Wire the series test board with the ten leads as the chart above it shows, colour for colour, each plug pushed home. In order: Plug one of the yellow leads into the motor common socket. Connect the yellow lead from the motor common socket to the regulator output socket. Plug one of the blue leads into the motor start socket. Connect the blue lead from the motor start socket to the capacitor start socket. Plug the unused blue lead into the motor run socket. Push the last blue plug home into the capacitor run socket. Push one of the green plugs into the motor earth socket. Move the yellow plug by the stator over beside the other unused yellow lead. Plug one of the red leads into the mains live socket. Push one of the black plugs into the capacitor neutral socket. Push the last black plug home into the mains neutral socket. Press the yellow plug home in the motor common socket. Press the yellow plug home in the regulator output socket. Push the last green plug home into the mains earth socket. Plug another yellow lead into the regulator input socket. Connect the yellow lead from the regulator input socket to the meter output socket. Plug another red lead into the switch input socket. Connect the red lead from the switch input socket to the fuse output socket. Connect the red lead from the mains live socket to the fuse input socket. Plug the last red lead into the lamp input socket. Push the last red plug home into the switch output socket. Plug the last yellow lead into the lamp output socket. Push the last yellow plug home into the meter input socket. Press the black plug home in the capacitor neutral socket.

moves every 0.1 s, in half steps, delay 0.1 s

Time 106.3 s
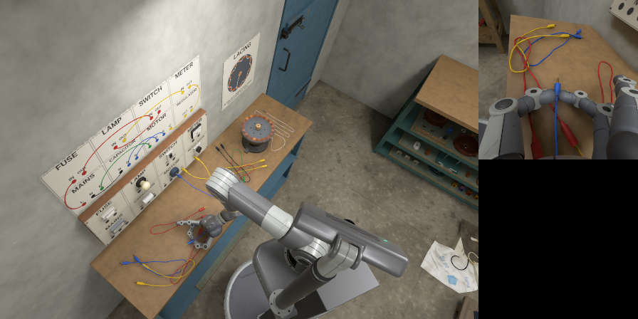C558 R474886367426552457442483579005t500483659i530605671m500511661r470605672e506755379

R554464496497504499500t500513492i500494503m500480487r500502498e517472511
R548452496496508500500m500481488r500504497e520462507
R532440498493512498500t500514491i500497501m500478486e525448503
R513430499491514499500t500516490i500497501m500476484r500506496e525432492
R494422502491514499500t500517489i500497501m500474482r500507496
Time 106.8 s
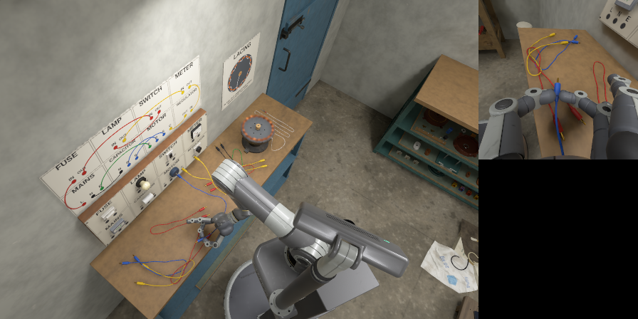C558 R486873367424552461448487585005t500483659i530598675m500511661r470601675e512744381

R480418504490512497500t500518488i500497501m500473481
R472418505488510498500e533416463
R471420503490510497500e534420456
R471426503493512492500e540416443
R475432501497512486500e544414431
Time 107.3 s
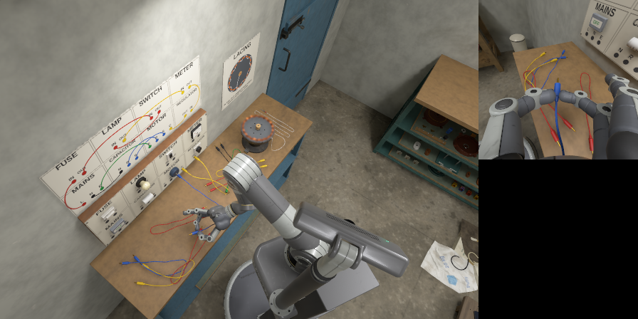C558 R480850368421551466459496591005t500483659i530594676m500511661r470607671e521721373

R477440501501514480500e550414418
R477446502503516475500e559418410
R478448500502518473500e569426413
R479444502503522475500e578434424
R477438502501526480500e582442440
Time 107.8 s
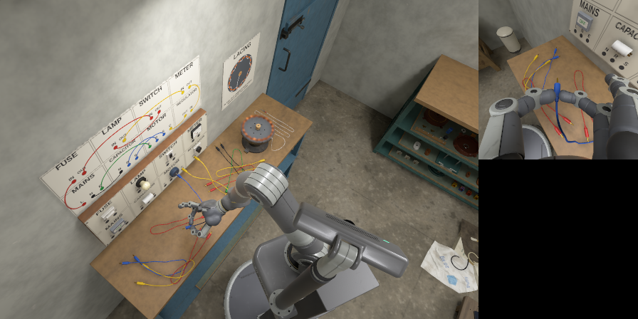C558 R473835368429567478474503596004t500484659i530594676m500511661r470607671e537699351

R475436503497528486500e579454454
R473448513496530495500
R469464521496532501500
R467490530497532510500
R467512537500530515500
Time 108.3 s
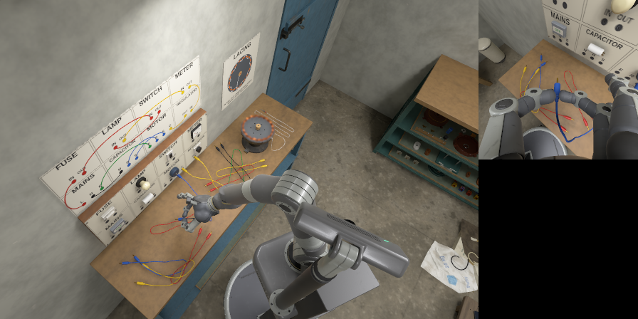C558 R466821372430571496502508600005t500484659i530594676m500511661r470607671e554688340

R470526540503530518500e433530488
R473528541504530522500e421538484
R476526537508528525500e418544489
R479526538508528525500e417550492
R480532536507528523500e417558490
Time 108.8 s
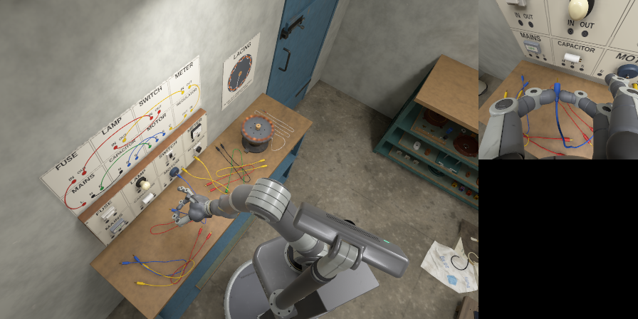C558 R458828383420557518528509596004t500484659i530594676m500511661r470607671e537696338

R476540533506528521500
R476552531504530516500
R476566531502532510500
R473576530500528506500e425584484
R473580530500522504500e432586490
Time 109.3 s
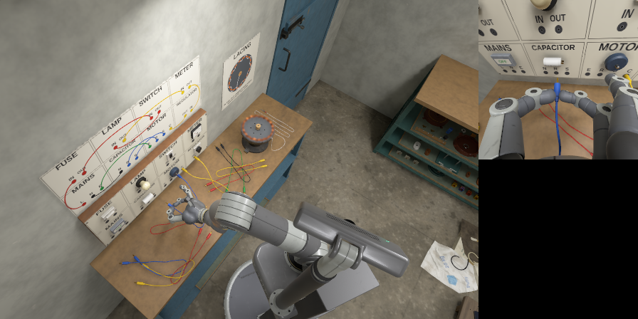C558 R451841392421545541552513585004t500483659i530594676m500511661r470607671e516714336

R471578531501512502500e443582503
R472572532500506500500e454574514
R468556534
R466538533
R465522531
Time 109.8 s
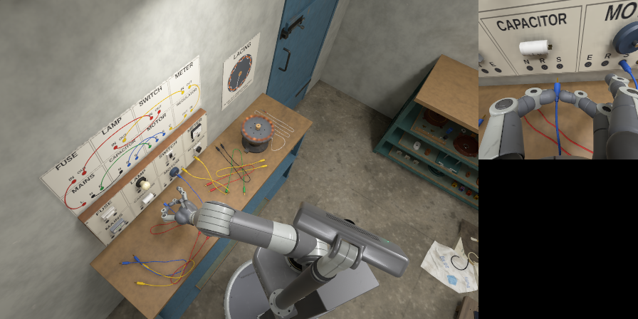C558 R441860401424544547558514580004t500483659i530594676m500511661r470607671e502734337

R467512526
R477506518
R487502511
R494500507t500516490m500475483
Rt500513492i500497501m500480487r500499500
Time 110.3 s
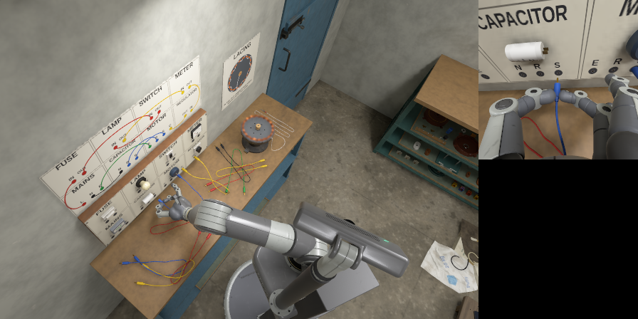C558 R435862407424545548558514580004t500483659i530594676m500511661r470607671e500739341

Rt500510494i500496502m500485491r500498501
Ri500498501r500500499
Ri500501500
Ri500502499r500506496
hold
R497498503e499504492
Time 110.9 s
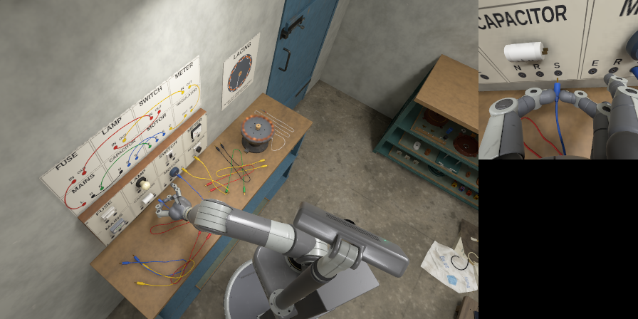C558 R435862407424545547558514580005t500483659i530593677m500511661r470601674e500739341

R493498505e498504494
R491498506
R492500507
R492500507
R493500505
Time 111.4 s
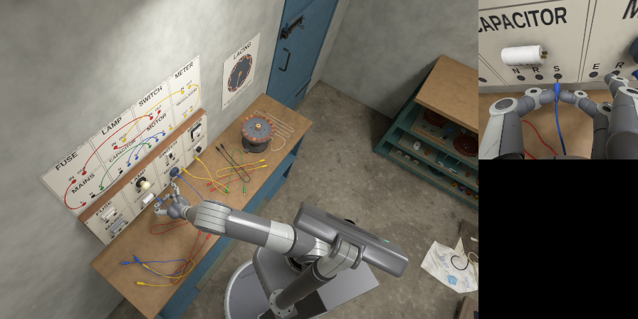C558 R433862408424545547558514580005t500483659i530593677m500511661r470602674e500740341

R495498504504502505500
R496498501513504516500
R497498499518504525500i500501500m500484491
R500498500522504528500t500512493m500482489
R501498502522504528500t500513492m500480487e477572492
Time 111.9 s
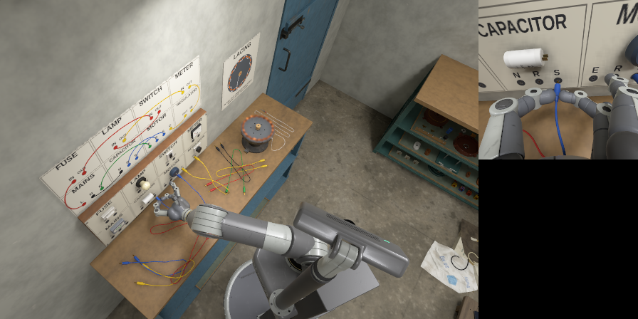C558 R432862409421530553559514580005t500483659i530594677m500511661r470602674e497746340

R499498503520506529500t500515491m500477485
R498498501518504525500t500516490m500475483
Rt500518488m500473481
hold
Rt500516489m500475483
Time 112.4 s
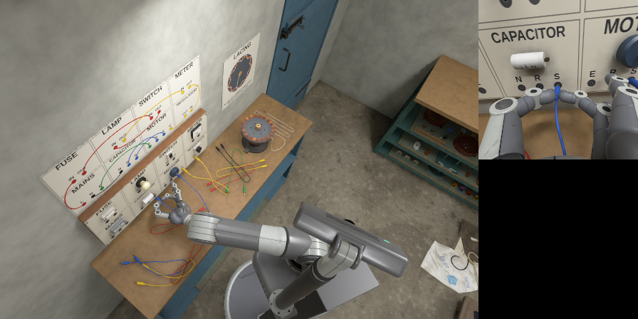C558 R432861409419508558558513580004t500483659i530594677m500511661r470602674e493761339

Rt500518488m500473481
hold
R498498505
R492498507497500499500
R487498511496500495500
R484498515495500493500
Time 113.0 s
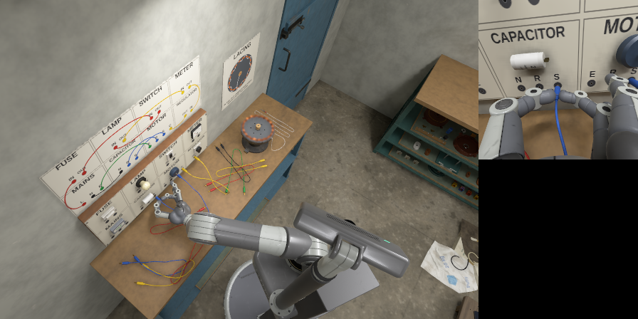C558 R431861409419508558558514580004t500483659i530594677m500511661r470602674e493761340

R484498515495500493500
R479498517496498495500
R479498517496498495500
R485498510499500496500
hold
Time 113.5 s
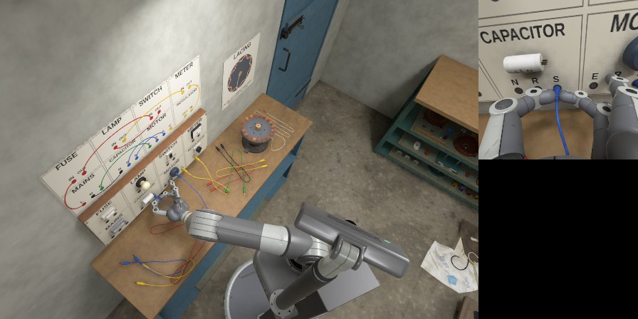C558 R429861411419515556558514580005t500484659i530595677m500511661r470602674e494757341

hold
hold
R490500506t500510495m500484491r500503498
R491500506t500501499m500498499r500501500
R495500504t500499500m500501500
R498500501t500497500m500503500
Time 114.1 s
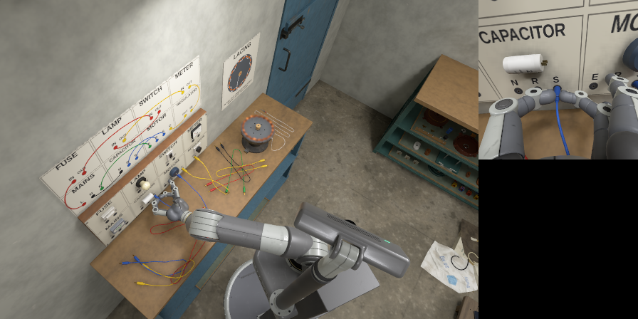C558 R429861411419516557559514580005t500483659i530595676m500512661r470602674e494757341

R502500499t500495500m500504500
R505498496t500493500i500506497m500508500r500505497
R512496491t500496500i500514492m500506500r500513491
R518494486t500500499i500518490m500503499r500515489
R531490479i500517490r500513490e502486484
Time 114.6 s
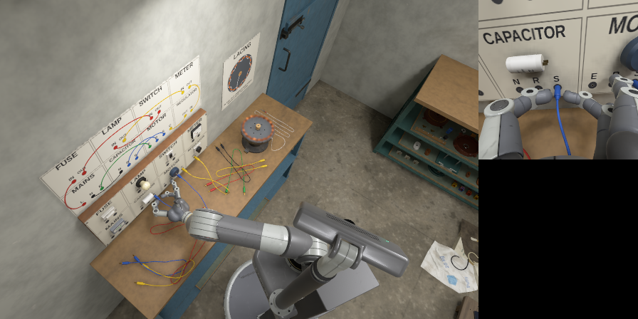C558 R431860410419516557559514580019t500477658i530604672m500519661r470611668e494756340

R540486471i500515489r500510492
R549484461t500501500i500511491r500507494
R555486455
R558484445499500498500e507474467
R554480436500500494500r500503497
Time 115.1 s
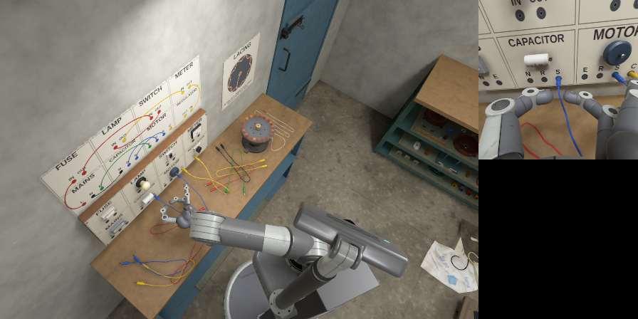C558 R444857400419517557559513580017t500479658i530623658m500519660r470622659e495750336

R537478425500502489500i500501499
R516484421499502487500
R488494419500502485500
R467502416502502482500
R453508413500502483500
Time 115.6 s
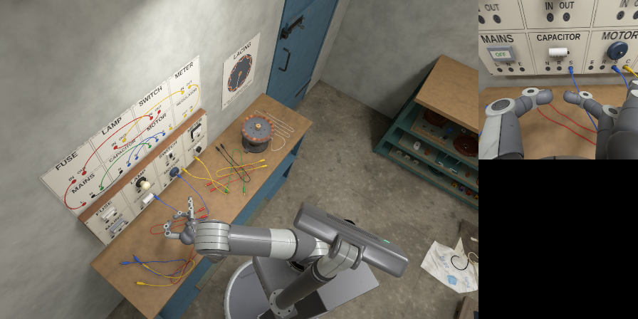C558 R448853379422526558561506579017t500479658i530624657m500519660r470622659e500738324

R449512413499504481500
R447510413499504481500
R447510413499502481500
R447512415499504481500
R448514417499504481500
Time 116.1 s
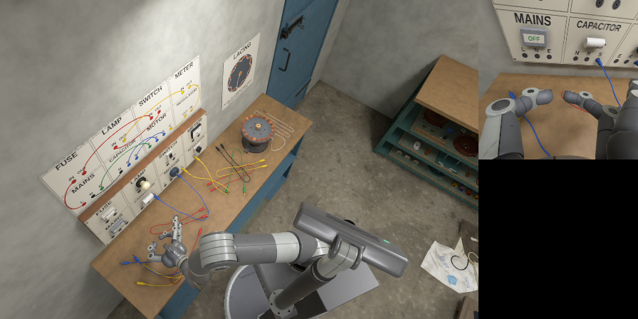C558 R435856355430539560563495577017t500479658i530624657m500519660r470622659e505733312

R452524427500502483500
R460538441500502485500
R466556457499502487500
R472568472498502490500
R476570483497502493500
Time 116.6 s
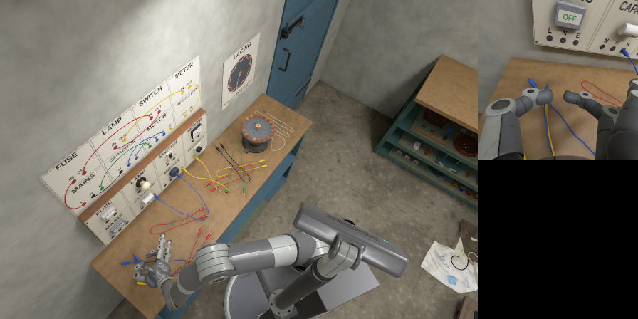C558 R423868338438548562565485575017t500479658i530624657m500519660r470622659e502741306

R480564488495502493500
R487546490
R493528494497500497500
R497512497
R498504501
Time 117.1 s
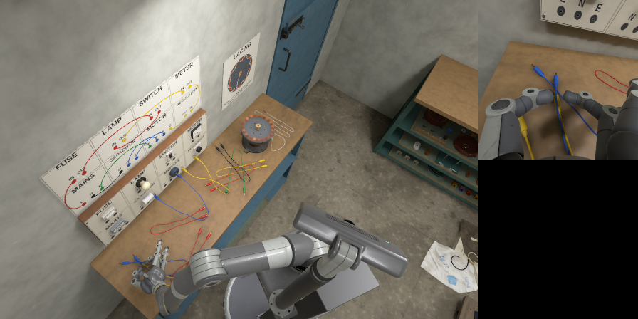C558 R419881335442552562565484574017t500479658i530624657m500519660r470622659e498754305

hold
hold
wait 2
R496498506
R487496511
R478492521
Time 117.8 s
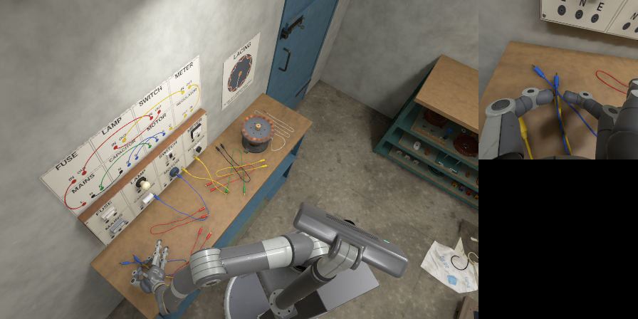C558 R418881336442553562565484574017t500479658i530624657m500519660r470622659e498755306

R471492531500498500500
R469494531
R472500528
R481514518
R490526508
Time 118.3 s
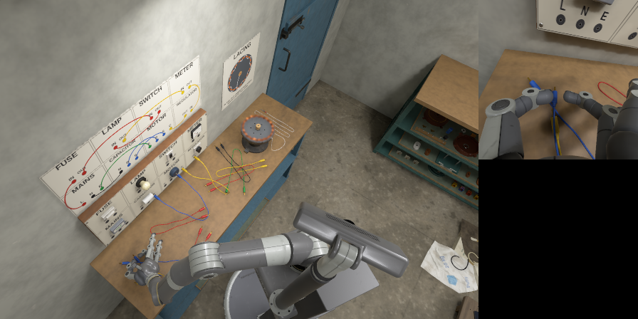C558 R410880343442553562565484575017t500479658i530624657m500519660r470622659e496756311

R500530500
R505530496
R507524495
R506518498
R502512499
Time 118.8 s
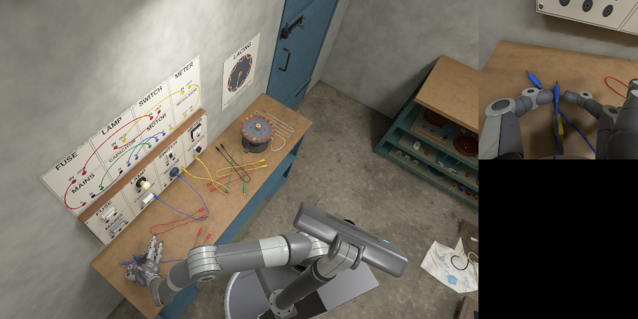C558 R411888343441553562564484575017t500479658i530624657m500519660r470622659e494763311

R502508499
R502506499
Rr500502498
R502506499502500499500t500499501r500503498
Rr500503497
Rr500503497
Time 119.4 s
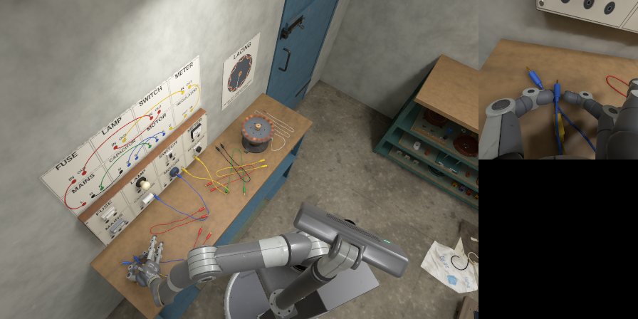C558 R411889343441552562564484575016t500480657i530624657m500519660r470623659e494764311

Rt500503501m500496500
Rt500504501m500495500r500501500
Rt500504500m500495500
Rt500504500m500495500r500499501
Rt500504500m500495500
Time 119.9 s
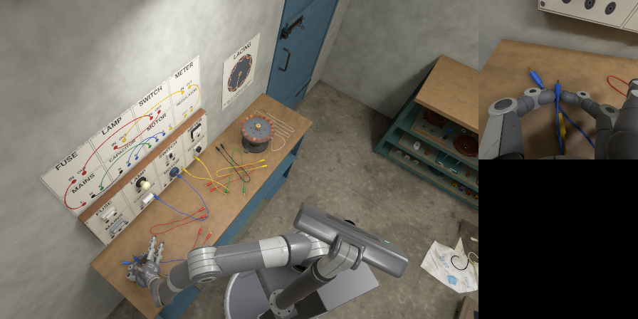C558 R410889342441552562564484575009t500483658i530624657m500514660r470625657e494764310

Rt500502499m500496498
Rt500508495i500494505m500486492r500497502
Rt500507496i500493506m500488493r500495504
R503504503t500506497i500492506m500490495r500496504
R503496501i500492506r500498502
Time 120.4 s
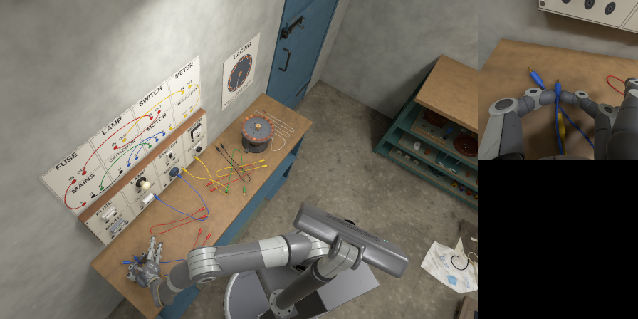C558 R411889343441552562564484575006t500484658i530619662m500512660r470619662e494764310

R501486502t500507496i500493505m500489494r500498502
R501478502t500508496i500495504m500488493
R501478502i500495503m500487493r500497502
R500486500i500493504m500488493r500496503
Ri500492505r500493505
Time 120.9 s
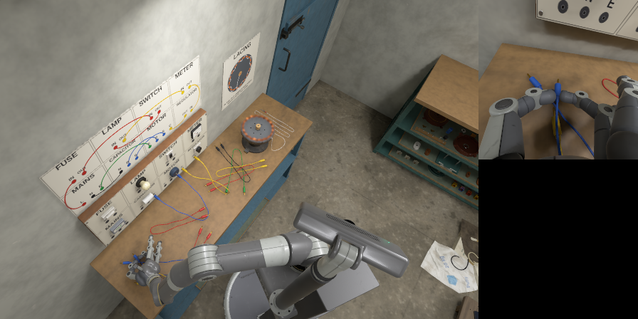C558 R411885343441552562564484575005t500484658i530609669m500512661r470615665e495761311

Ri500492505r500492505
Ri500492504r500493505
Ri500494503r500493504
R500498500i500495502r500494503
R503492497i500496502r500497501
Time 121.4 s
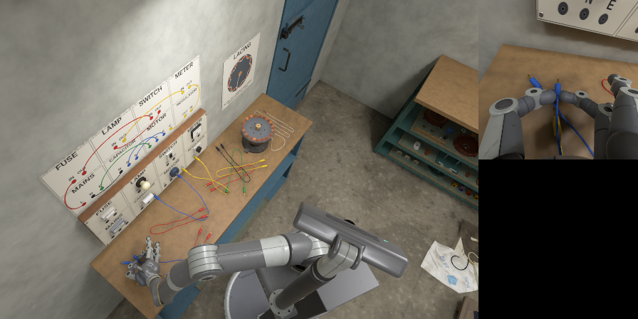C558 R411884343441552562564484575005t500484658i530598675m500512661r470605672e495760311

R507482495r500496502
R514464492r500494503
R519446493
R523430499502500499500t500508495m500486492
R526420507504500499500r500497501
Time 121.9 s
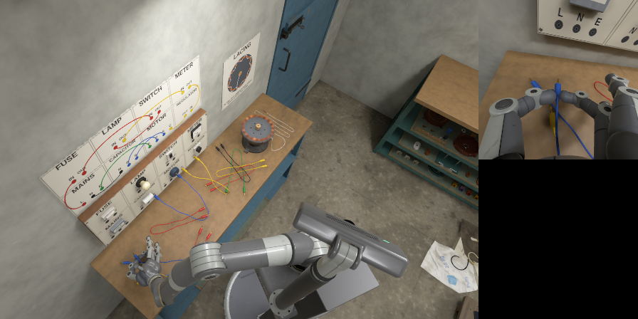C558 R414875341441552562564483575005t500484658i530595676m500512661r470597675e497752310

R529414512504498499500t500510494m500484490
R530412516504498499500t500511493m500482488
R532416522504500500500t500513492m500479487
R536426527504500500500t500514491m500477485
R545446538504500499500t500515490m500476483
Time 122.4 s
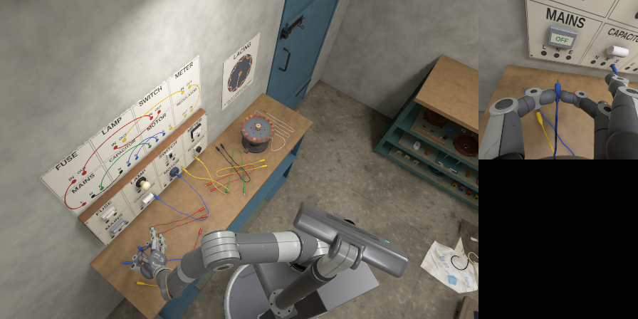C558 R423851345440550562562481576005t500484658i530595676m500512661r470595676e506730312

R554464550504500500500t500516490m500475483
R561478558503498501500
R564486559503498501500t500515491i500499500m500476485r500499500
R565488562t500512493i500497501m500481488r500497501
R565490562501500502500t500508495i500496501m500487492r500496502
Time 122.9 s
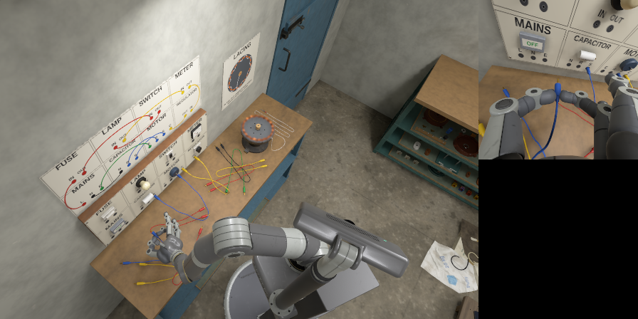C558 R438843360438548562561479577005t500484658i530594677m500512661r470594676e514718318

R565492562501498502500i500499501r500499501
R562496566503498501500i500501500r500501500
R556506572503498501500i500502499r500502499
R547518576503498501500
R539530583506498500500
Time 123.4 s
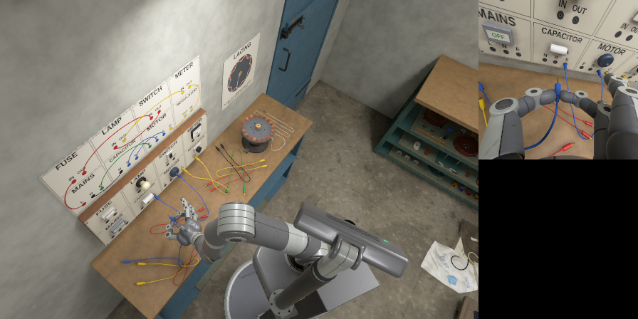C558 R455843379436547561560479578005t500484658i530593677m500512661r470593677e517713328

R534538586509498496500
R532540586512498493500
R530538587514498492500
R519536587516498492500t500509495i500501500m500486491r500501500
R510534586513498490500t500508495m500487492e473550536
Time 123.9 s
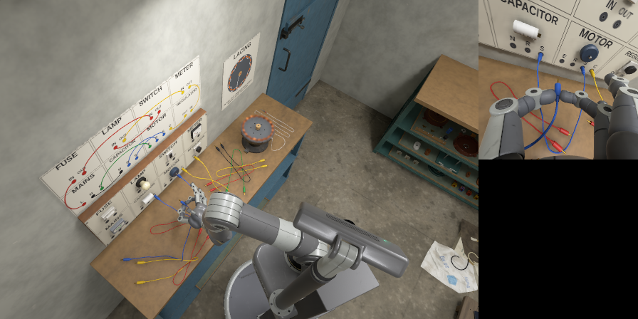C558 R463853403437543565556468576005t500484658i530593676m500512661r470594677e508725341

R495528581510500494500t500509495m500486491
R482522576507500495500t500510494m500483490
R474518566t500512493m500481488
R467514552t500514492m500479486
R464510540500500500500t500515491m500477484
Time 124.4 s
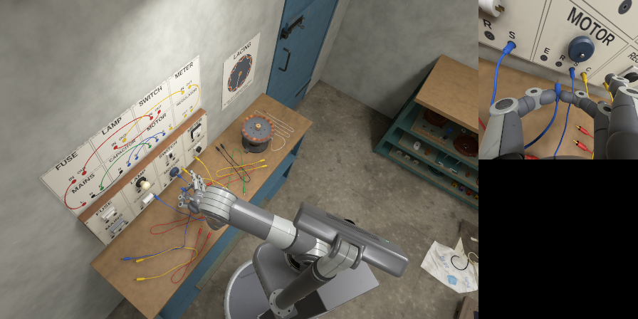C558 R459860424439541568554460574005t500484658i530595676m500512661r470595677e503736351

R466506528t500516489m500474482e493516505
R475502518
R484502508
R493502505t500515491m500476484r500499500
Rt500512493i500497501m500481488r500497501
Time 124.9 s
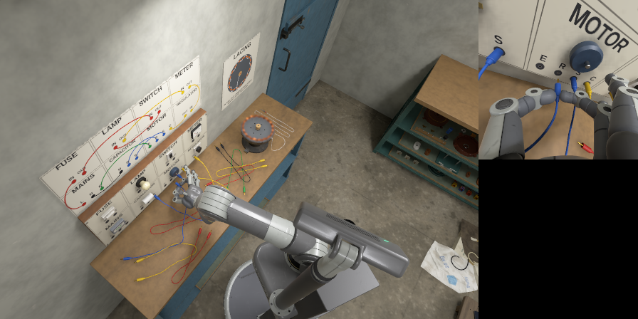C558 R452862430439541568554459574005t500484659i530595676m500512661r470595677e502740353

Rt500508495i500496502m500486492r500497501
Ri500498501m500487492r500499500
Ri500501500r500501500
Ri500502499r500502499
hold
R497500503504496505500
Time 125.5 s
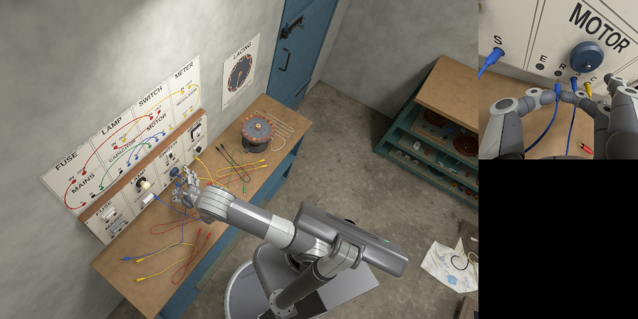C558 R452862430439541568554460574005t500484659i530593677m500512661r470593677e502740353

R494502507508494510500
R492504507509494512500t500509495i500501499m500486491r500501500
R491502506t500508495m500487492
R491500506
R493500505
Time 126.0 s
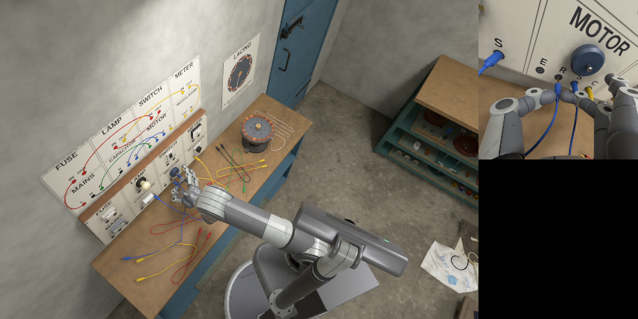C558 R450862432434533567554459574005t500484659i530594676m500512661r470595676e500745356

R495500504503498503500
R497498503508494510500
R499496503510492515500
R500496500514490518500t500509495m500486491
R498496501514488520500t500508495m500487492
